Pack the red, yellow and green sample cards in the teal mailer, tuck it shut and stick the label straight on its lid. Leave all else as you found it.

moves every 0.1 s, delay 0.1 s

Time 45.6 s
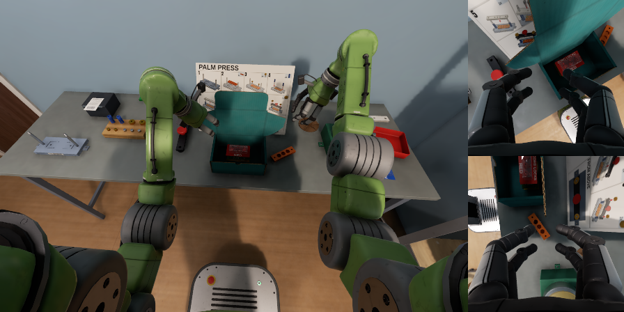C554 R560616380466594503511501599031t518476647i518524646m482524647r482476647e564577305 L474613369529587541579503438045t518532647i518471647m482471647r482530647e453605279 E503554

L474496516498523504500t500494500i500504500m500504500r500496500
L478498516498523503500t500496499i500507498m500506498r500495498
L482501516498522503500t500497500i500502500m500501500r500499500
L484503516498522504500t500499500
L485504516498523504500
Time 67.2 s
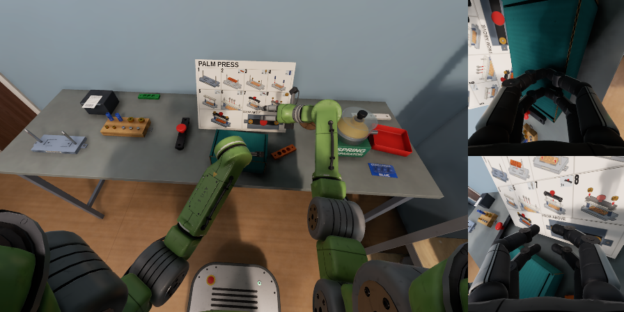C554 R534627395444555562582542538018t518483646i518517647m482517646r482483646e556604282 L502640356505579561493562421000t519505645i518495646m482494646r482503645e458617258 E503554

R499493489501491494500m500496500r500504500 L499479495501500500500t500506499i500498497m500500497r500503498
R499489483501486490500t500505500i500495500m500496500r500505500 L502465496506500499500t500517501i500482501m500484500r500518501
R498487479501483488500t500505500i500495500m500496500r500505500 L505460498512499499500t500517501i500480501m500482501r500519501
R498486478501482487500t500505500i500495500m500496500r500505500 L507467505517499499500
R497487478501481487500t500505500i500495500m500496500r500505500 L509477511520499498500i500492501
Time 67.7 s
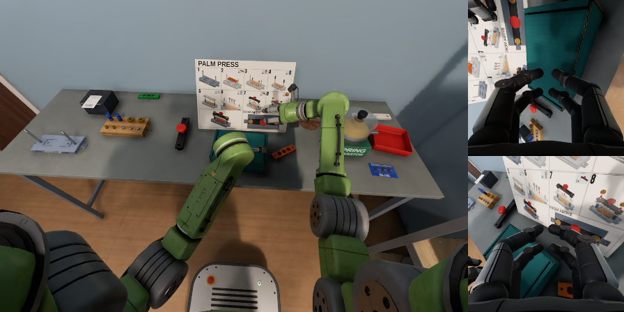C554 R533623388441562551579530554005t518490646i518511647m482512646r482488646e557601282 L503627355505573568494568427019t519519646i518484646m482484646r482516646e458615257 E503554

R497487478501480487500t500505500i500495500m500495500r500505500e500490507 L509484512520499498500e499506496
R497488479501480487500t500503500i500496500m500495500r500505500 L508488510516500499500
R497487479501481487500t500501500i500498499m500498500r500501500 L504494505509500500500
R497487478501481487500t500505498i500492497m500495498r500506498 L501497500504500500500
R497486477501481487500
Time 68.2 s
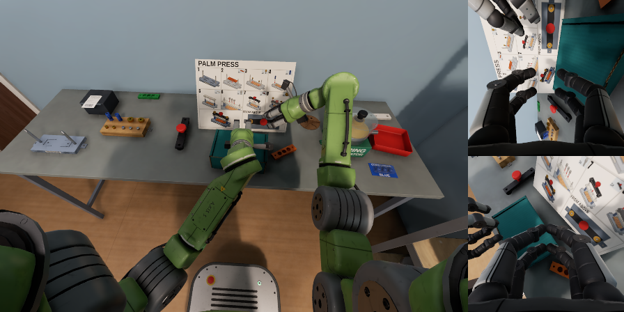C554 R532617376443575532560512579000t518494647i518507648m482507647r482493647e556595284 L507618361505551586497586449032t519524646i518476647m482476647r482524646e458619254 E503554

R497487478500482488500m500495498 L499500499
R497489481500484489500m500495498
R497492486500487492500
R498495492500492495500
Rt500504498i500494497
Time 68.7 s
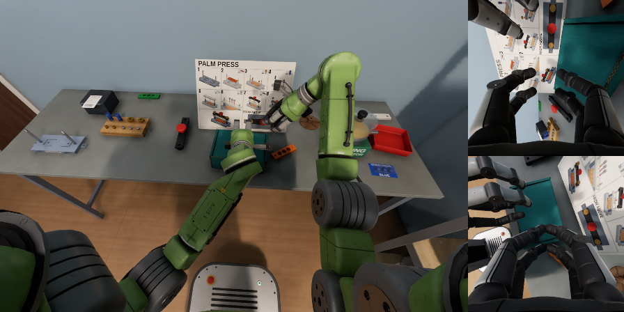C554 R531611366452586517534500594000t518494647i518506647m482507647r482494647e554587284 L507618361505550587497587450032t519524646i518476647m482476647r482524646e457619254 E503554

hold
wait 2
Rm500496498
R499499498t500503498
Rr500504498
R500499498i500495498
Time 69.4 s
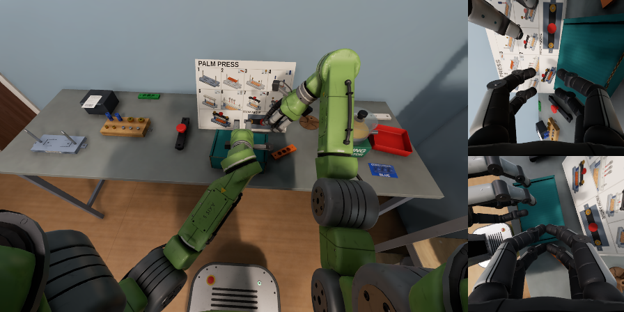C554 R531611365453587516532500595000t518494647i518506647m482507647r482494647e553587284 L507618361505550587497587450032t519524646i518476647m482476647r482524646e457619254 E503554

hold
Rr500504498
hold
Rt500503498 B500506500
B501517500
B502529500
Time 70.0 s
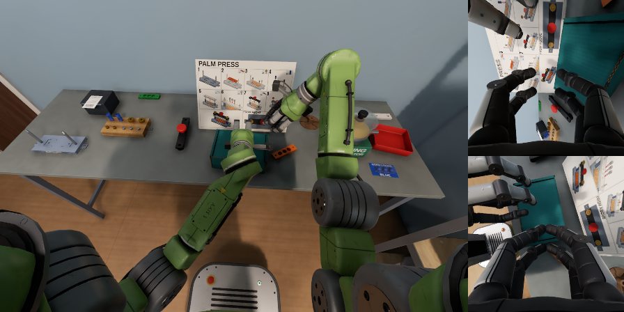C554 R530611365452586516532500595000t518494646i518506647m482507646r482494646e553587284 L507618361505550587496587450032t519524646i518476647m482476647r482524646e457619254 E503554

Ri500496498 L494499499 B502540500
B502549501
B502556501
Rt500503499 B503560500
B503563500
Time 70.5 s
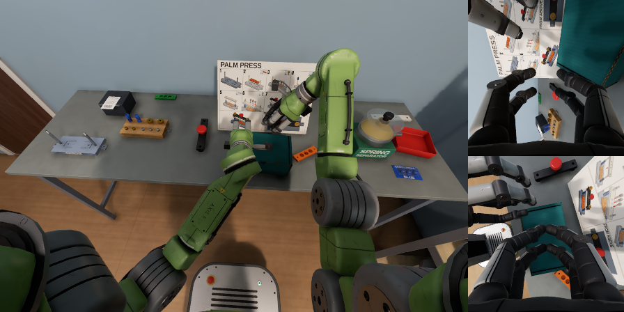C554 R531611365453587516532500595000t518494646i518506647m482507646r482494646e556587284 L507618361505550587497587450032t519524646i518476647m482476647r482524646e460619254 E503554

R500500499 B503563501
B503562501
Rm500497498 B503558500
Rr500503498 B503551500
B502542500
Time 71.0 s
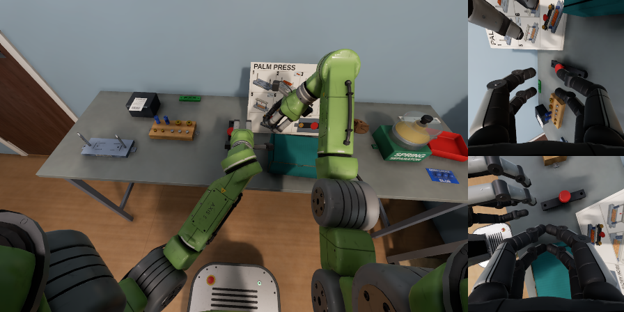C554 R531611365453587516532500595000t518494646i518506647m482507646r482494646e557587284 L508618361506550587497587450032t519524646i518476647m482476647r482524646e461619254 E503554

Rt500502498r500503498 B502532500
B501521500
B500510501
Rt500503499i500497498
hold
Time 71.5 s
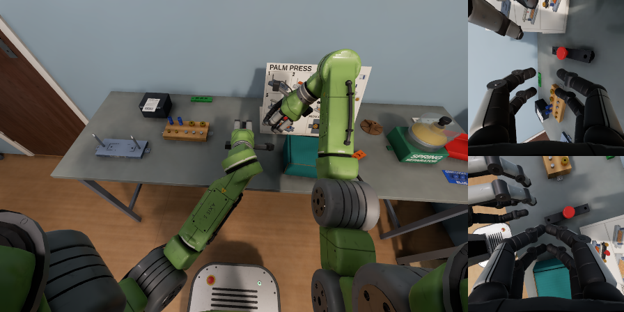C554 R532611365453587516532500595000t518493646i518506646m482507646r482494646e555587284 L508618361506550587497587450032t519524646i518476647m482476647r482524646e459619254 E503554

hold
hold
hold
hold
hold
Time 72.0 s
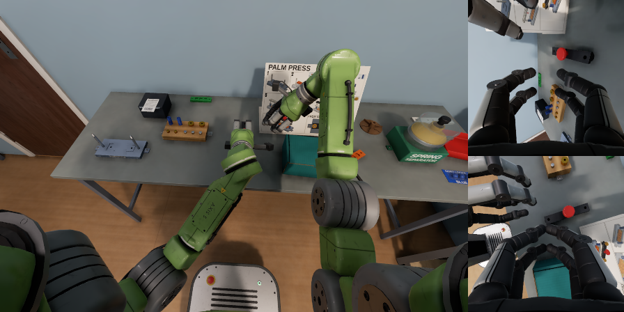C554 R531611365453587516532500595000t518494646i518507646m482507646r482494646e553587284 L507618361505550587497587450032t518524646i518476647m482476647r482524646e458619254 E503554

Rt500502499
hold
L499499499e498493497
L489500503e496493496
L477502508499500500500e494498496
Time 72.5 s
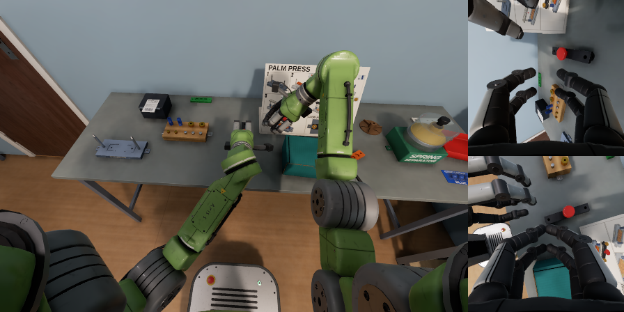C554 R531612365453587516532500595000t518493646i518506646m482507646r482494646e553588284 L507619361506550587497587450032t519524646i518476647m482476647r482524646e457619254 E503554

L466505512498500500500e493502496
L457504516497500500500e493501497
L452504518497500500500
L451505518498500500500
L452505518498500500500
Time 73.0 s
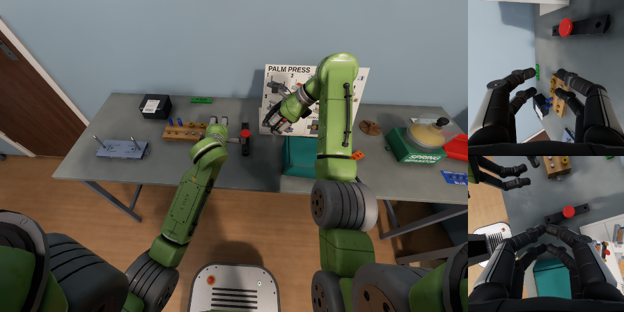C554 R531613365453587516532500595000t518493646i518506646m482507646r482494646e553588284 L485622370506554584497584446032t519524646i518476647m482476647r482524646e453619252 E503554

L452505518497500500500
L451504518497500501500
L452504518498499501500
L452505518498499500500
L452505517498500500500
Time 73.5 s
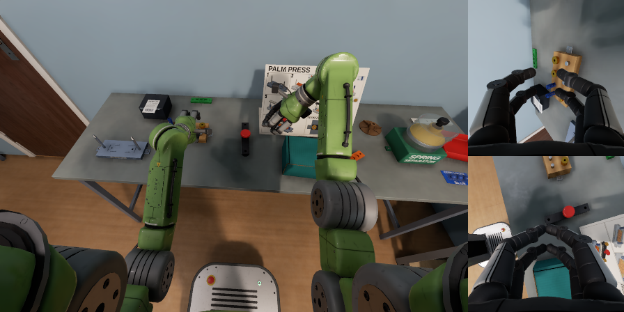C554 R531612365453587516532500595000t518493646i518506646m482507646r482494646e553588284 L459625380506558582496582442032t519524646i518476647m482476647r482524646e451618257 E503554

L452504517497500501500
L451505518497499501500
L452505518498499500500
L452504517498500500500
L452504517497500501500
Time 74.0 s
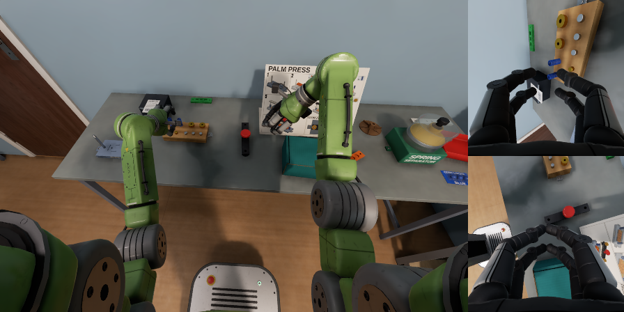C554 R531612365453587516532500595000t518493646i518506646m482507646r482494646e553588284 L433629391506562579496579439032t519524646i518476647m482476647r482524646e446616269 E503554

L453504518497500501500
L452505518498499500500
L452505517498499500500
L458510518498500501500
L464515519498500501500
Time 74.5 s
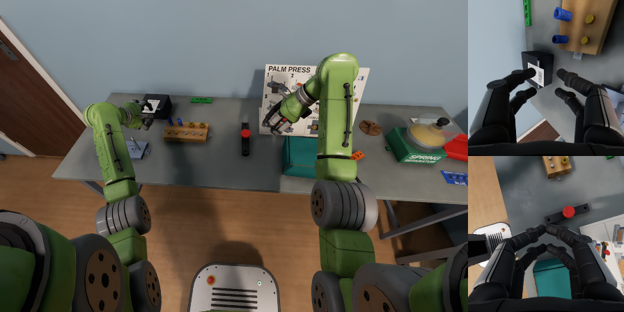C554 R531612365453587516532500595000t518493646i518506646m482507646r482494646e553588283 L406632401506566575496576435032t518524646i518476647m482476647r482524646e434610284 E503554

L479521517
L493524513
L501518507
hold
L503500499
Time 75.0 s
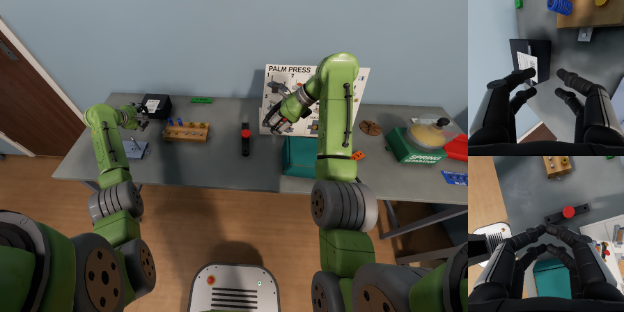C554 R531612364453587516532500595000t518493646i518506646m482507646r482494646e554588283 L398642409506567574495574433032t519524646i518476647m482476647r482524646e428608292 E503554

hold
hold
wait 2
L502499499
hold
hold
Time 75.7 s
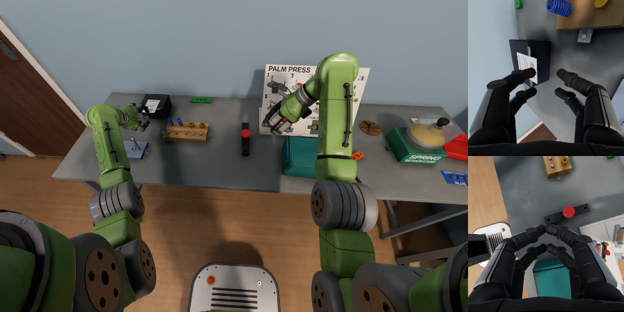C554 R531612365453587516532500595000t518493646i518506646m482507646r482494646e554588283 L399642409505567574495575434032t519524646i518476647m482476647r482524646e428608292 E503554

hold
L500502506t500497501i500505500m500504500r500496500e498490507
Re500497501 L500505512499500500500t500496501m500505500r500495500e497488513
L501505516t500496500i500506500m500505500
L502506516501500500500t500494500i500506500m500505500r500495500
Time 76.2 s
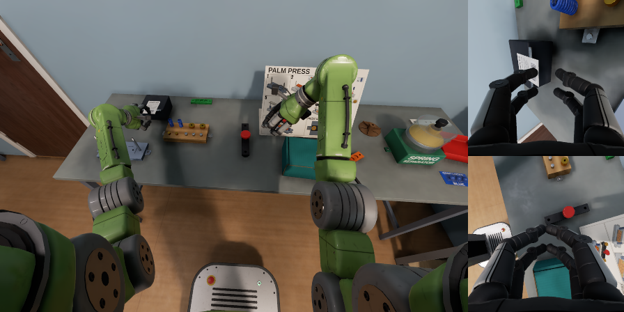C554 R531614365453587516532500595000t518493646i518506646m482507646r482494646e554588283 L399646413505567574495574433026t519521647i518480647m482480647r482521647e428607295 E503554

L502503518506501500500t500494500i500506500m500505500r500495500
L502503518510500499500t500495500i500506500m500505500r500495500
L502502514510500499500t500494500i500506500m500505500r500495500
L502500508507500500500t500494500i500506500m500505500r500495500
L501498504504500500500t500495500i500506500m500505500r500495500
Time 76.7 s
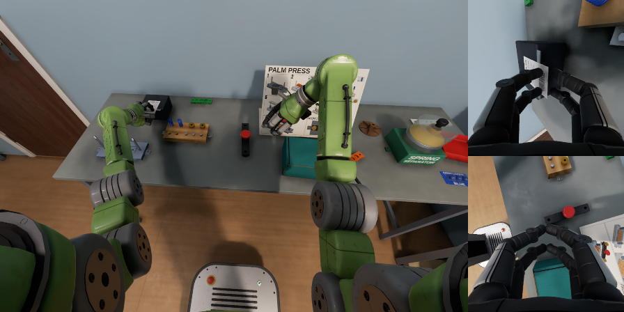C554 R531614364453587516532500595000t518493646i518506646m482507646r482494646e554588283 L400648422507558581496581442009t519513647i518488647m482486647r482514647e427607300 E503554

L501499502t500494500i500506500m500505500r500495500
Lt500494500i500501500m500505500r500495500
L501499501m500505500r500495500
L501499502t500498499i500503499m500502499r500497500
L501496502t500495497i500511496m500508496r500494497
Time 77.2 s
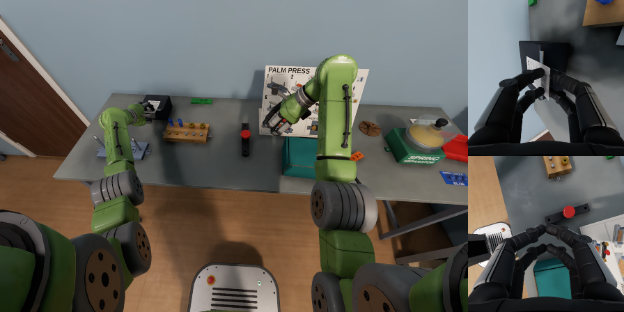C554 R531613365453587516532500595000t518493646i518506646m482507646r482494646e553588284 L400647423507556582496583444001t519507648i518490648m482491648r482508647e426607301 E503554

L501489505t500491495i500517492m500514493r500488494
L501480507t500488494i500519490m500517491r500484491
L501476509t500490495i500518491m500516492r500486493
L501474509
L501474509
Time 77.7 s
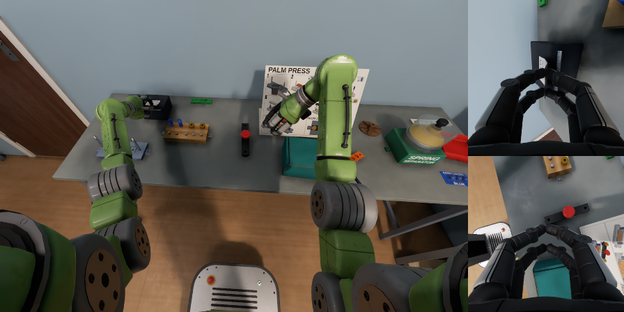C554 R531614365453587516532500595000t518493646i518506646m482507646r482494646e554588283 L400639426507556582496583444000t519505646i518494646m482494646r482505645e426604303 E503554

L502474507
L502465505
L505456501
L518462489
L533475478
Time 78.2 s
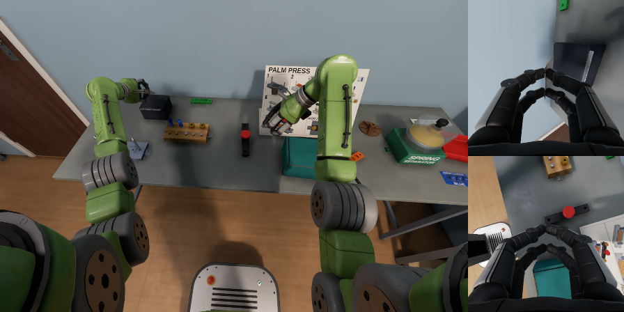C554 R531614364453587516532500595000t518493646i518506646m482507646r482494646e554588283 L402621429507556583496583444000t519505646i518494646m482494646r482505645e426596306 E503554

L543488472501499500500
L547497470
L548502470501500500500
L547502470
L547502469
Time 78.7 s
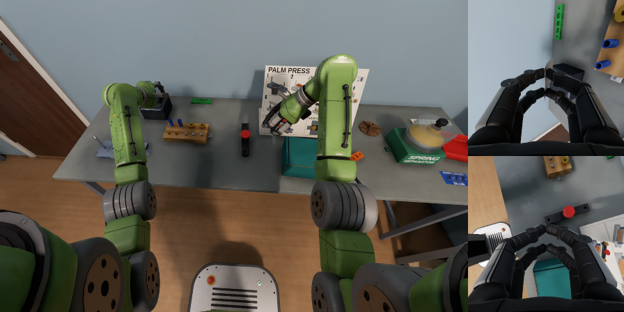C554 R531614365453587516532500595000t518493646i518506646m482507646r482494646e553588283 L425617414505555583496584445000t519505646i518494646m482494646r482505645e438605292 E503554

L548502469501500500500
L548501470
L548502469501500499500
L547502469
L547502470501501500500
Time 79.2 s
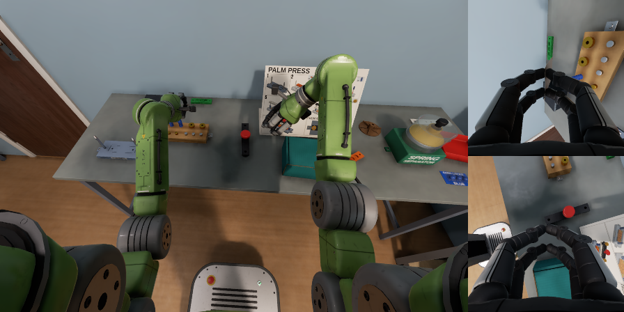C554 R531614365453587516532500595000t518493646i518506646m482507646r482494646e553588283 L450618397505553584497585447000t519505646i518494646m482494646r482505645e449612274 E503554

L547502470
L547502469501500500500
L548502469
L547502469
L546502470501500499500
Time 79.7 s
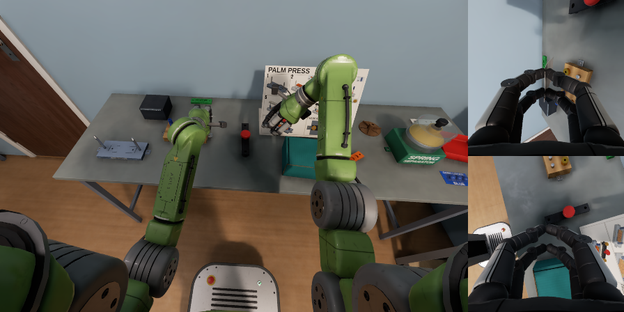C554 R531614365453587516532500595000t518493646i518506646m482507646r482494646e553588284 L476618381505552585497585448000t519505646i518494646m482494646r482505645e454615260 E503554

L546502470
L547502470501500500500
L545501471
L538501475
L529500480
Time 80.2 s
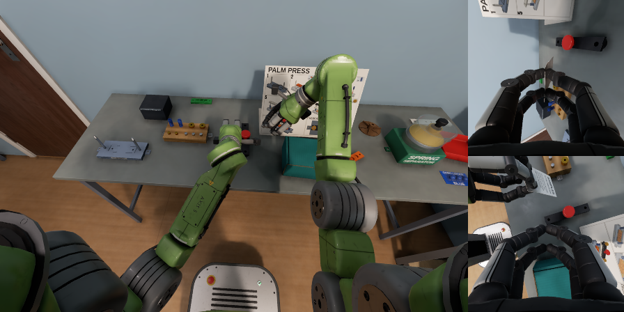C554 R531614365453587516532500595000t518493646i518506646m482507646r482494646e553588284 L500619365504550586497586450000t519505646i518494646m482494646r482505645e455616253 E503554

L516500488
L505500496
hold
Lt500491496r500488495
L499499499501500500500
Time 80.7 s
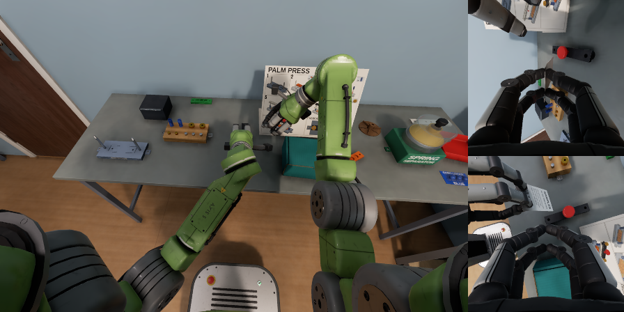C554 R531614365453587516532500595000t518493646i518506646m482507646r482494646e553588284 L506619361505551586497586449000t519505646i518494646m482494646r482505645e456616253 E503554

hold
B500497499
B500489498
B500477496
B500465493
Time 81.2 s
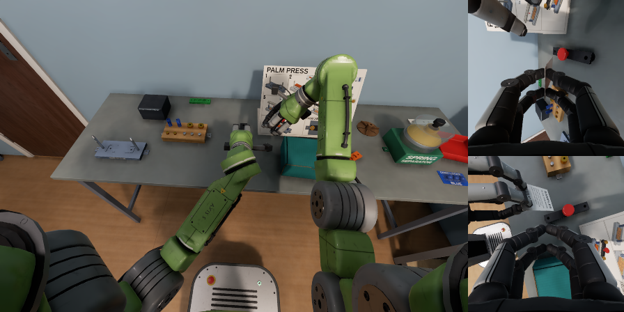C554 R531613365453587516532500595000t518493646i518506646m482507646r482494646e554588284 L507619361505550586498587450000t519505646i518494646m482494646r482505645e457617253 E503554

B500455491
B500447489
B500443489
B500441488
Ri500496499 B500442488
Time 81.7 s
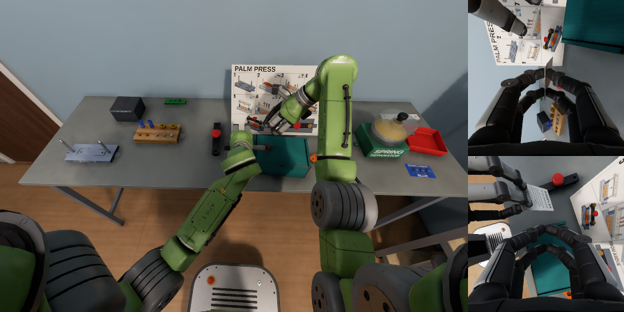C554 R531614365453587516532500595000t518493646i518506646m482507646r482494646e549588284 L506619361505550586497587450000t519505646i518494646m482494646r482505645e453617253 E503554

B500445489
B500451490
B500459492
Rt500503499 B500469494
B500480496
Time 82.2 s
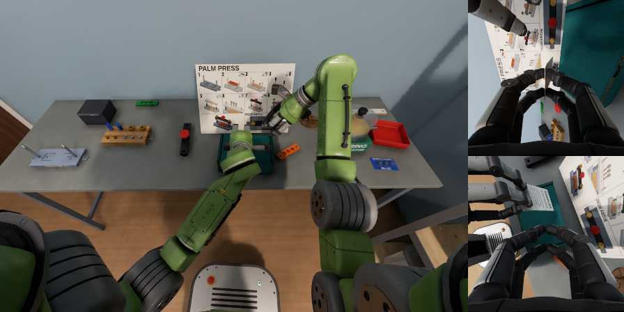C554 R530614365452586516532500595000t518493646i518506646m482507646r482494646e550588284 L506619361504550586497587450000t519505646i518494646m482494646r482505645e453617253 E503554

hold
hold
hold
hold
hold
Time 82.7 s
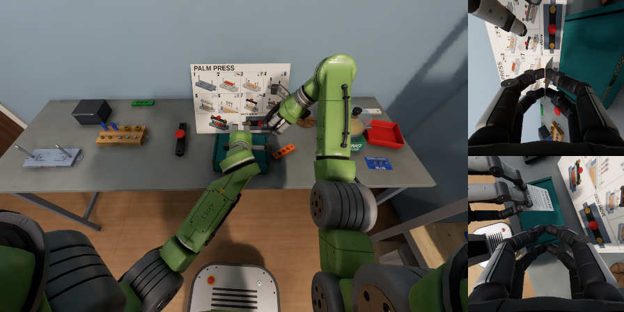C554 R531613365453587516532500595000t518493646i518506646m482507646r482494646e554588284 L506619361505550586498587450000t519505646i518494646m482494646r482505645e457617253 E503554

hold
hold
Rt500502499
hold
Li500518490
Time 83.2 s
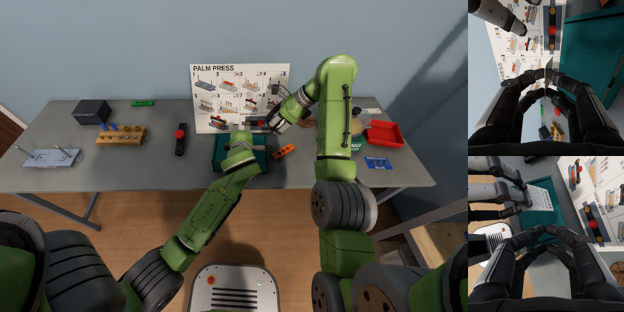C554 R531614365453587516532500595000t518493646i518506646m482507646r482494646e553588284 L506619361505550586497587450000t519505646i518494646m482494646r482505645e456617253 E503554

R498500500500499500500 L500502499e498494497
R493505504500496500500 L500513499500501500500e496498495
R486512509500492500500 L500525498
R479518514500488500500 L499531497500501500500
R474520518501485500500 L500529497
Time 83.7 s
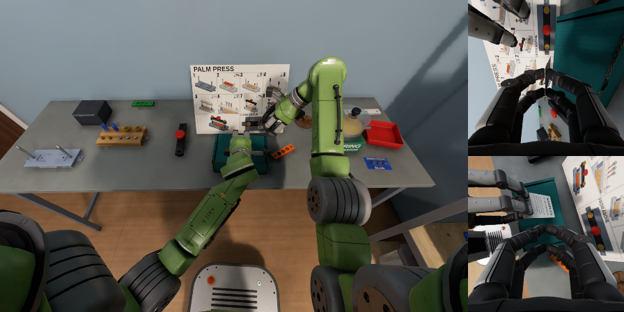C554 R526618368452587511523500597000t518493646i518506646m482507646r482494646e552589287 L506628361505550586497587450000t519505646i518494646m482494646r482505645e455618251 E503554

R472524517501484500500 L500523496500501500500
R471525515500485500500 L500517495501501500500
R473524509501487500500 L499513494
R474523503501490500500 L499512495502500499500
R477521498501493500500 L500507497
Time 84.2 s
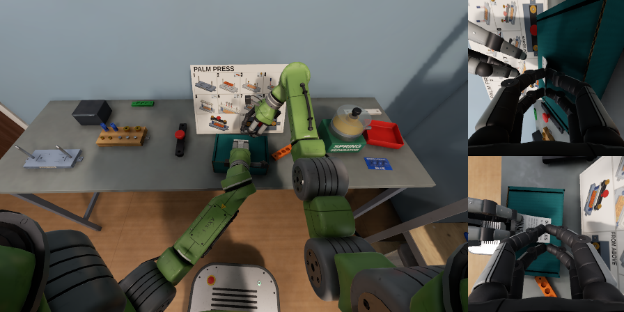C554 R512632375450587498496501600000t518493646i518506646m482507646r482494646e547590300 L506639359506549587496587451000t519505646i518494646m482494646r482505645e452621248 E503554

R481519496501495500500
R487517496
R493513497500499500500 L500499499
R498510498
R500509499
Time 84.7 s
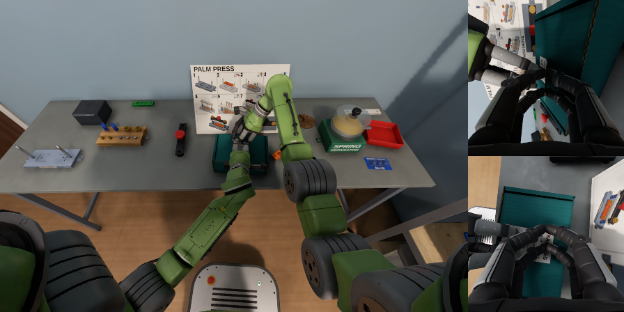C554 R504641374451587494489500599000t518493646i518506646m482507645r482494646e543594301 L506640358507548587497588452000t519505646i518494646m482494646r482506645e451622247 E503554

R500509498
hold
L500499499
hold
Lt500499500i500497500m500497500r500499500
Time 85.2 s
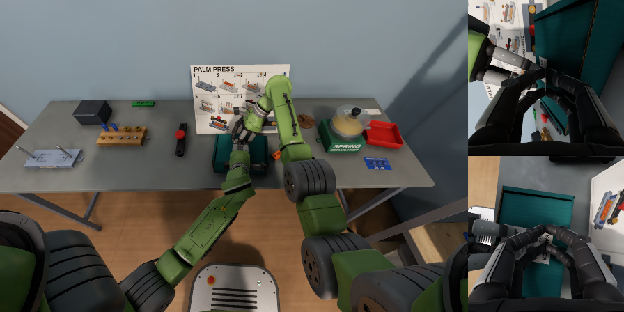C554 R504641375451587495489500599000t518493646i518506646m482506645r482493645e543594302 L506640359507548587497588452000t519505646i518494646m482494645r482506645e451622248 E503554

Lt500499500
Lt500499500
Rm500498500 Li500497500m500497500
Li500497500m500497500
Lt500500499m500496500
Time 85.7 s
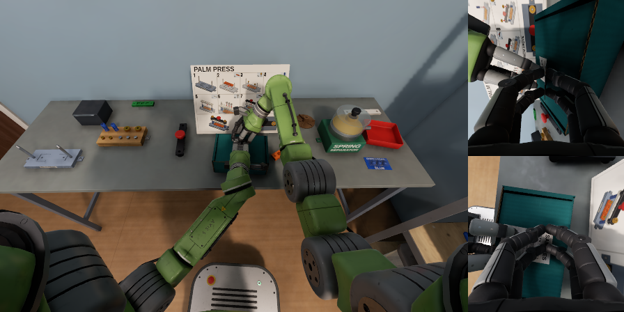C554 R504641375451587495489500599000t518493646i518506646m482506645r482493645e543594302 L506640359507548587497588452000t519505646i518490646m482490646r482506646e451622248 E503554

Li500497499m500496500
hold
hold
hold
Li500496501m500495501
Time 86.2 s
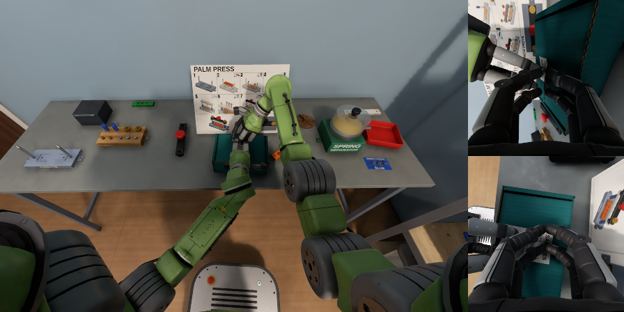C554 R504641375451587495489500599000t518493646i518506646m482506645r482493645e543594302 L506640359507548587497588452003t519506646i518487645m482486646r482505646e451622248 E503554

Li500496501
hold
Rr500503500
R501509498 L500500499
L500500498
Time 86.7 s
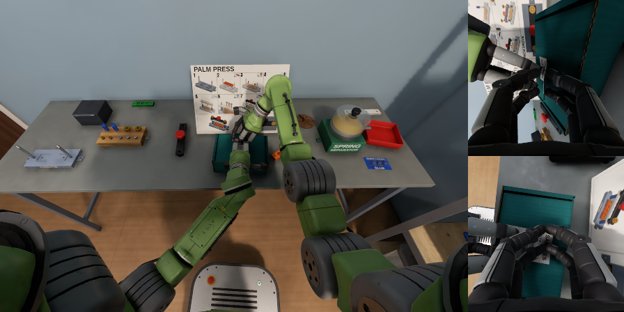C554 R504641375451587495489500599000t518493646i518506646m482506645r482493645e543594302 L506640359507548587497588452007t519506646i518483646m482482647r482505646e451622248 E503554

hold
Rm500499500 L500499497
hold
L500499497
L500499497
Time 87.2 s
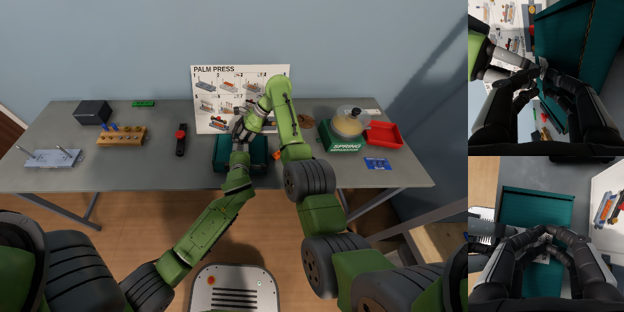C554 R504641375451587495489500599000t518493646i518506646m482506645r482493645e543594302 L506640358507548587497588452008t518507646i518483646m482481647r482506646e451622247 E503554

L500499497
L500498496
hold
L499499497
hold
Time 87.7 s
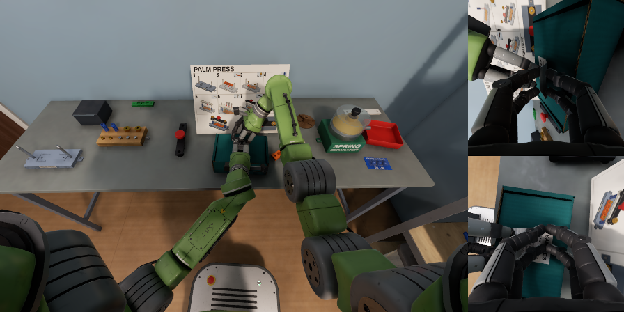C554 R504641375451587495489500599000t518493646i518506646m482506645r482493645e543594302 L506640357507548587497588452007t519506646i518483646m482481647r482508647e450622247 E503554

hold
Li500499500m500499500
Li500498500
R500500500500500500500
Li500498500
